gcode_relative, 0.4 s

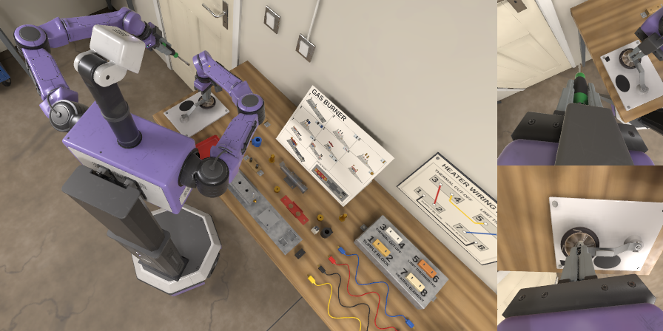R 539 27 77, 0 0 -100, -97 23 0, 7. L 602 239 211, 40 -42 -82, -85 -50 -16, 25. Base. Camera -275 -451 1250, 44 13 -89, 40 -92 7

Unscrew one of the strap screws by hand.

T1 G91 G1 X0.0 Y0.0 Z0.0 A0.0 B0.1 C43.9 S4.0
T2 G91 G1 X0.0 Y0.0 Z0.0 A0.0 B0.0 C0.0 S9.0
